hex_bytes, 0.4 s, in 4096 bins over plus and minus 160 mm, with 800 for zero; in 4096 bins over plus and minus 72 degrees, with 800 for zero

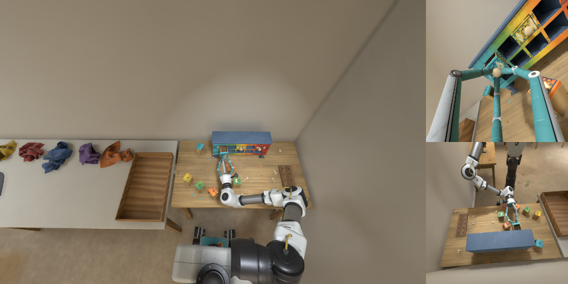R 72 1053 552, -5 12 99, 22 97 -11, 16, tips 0 -17 198, 14 8 199, -9 5 197. Base. Camera 2040, 0 84 55, 100 0 0

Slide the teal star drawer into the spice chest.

7EA7B7A6D7F8822806FDF80080F7F48007F37F98137F97ED800800800
